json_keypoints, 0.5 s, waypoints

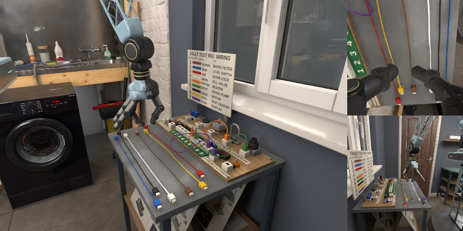R 596 52 122, 6 6 -100, -99 16 -5, 20, tips 0 -23 176, 30 124 157, 0 20 178, -30 123 158. Base. Camera 354 -707 447, 40 84 -36, 90 -44 -2
{"arm": {"points": [589.4, 45.5, 241.7, 616.1, 49.0, 123.0, 576.5, 55.3, 121.1], "thumb": [0.0, -23.1, 175.6], "index": [30.3, 124.2, 157.5], "middle": [0.0, 20.3, 178.2], "ring": [-30.3, 123.4, 158.2]}, "base": [0.0, 0.0, 0.000]}

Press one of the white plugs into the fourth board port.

{"arm": {"points": [530.5, 214.3, 189.1, 550.6, 214.4, 69.1, 510.8, 212.7, 69.1], "thumb": [0.0, -22.6, 175.2], "index": [30.3, 125.6, 156.9], "middle": [0.0, 20.7, 178.3], "ring": [-30.3, 125.1, 156.6]}}
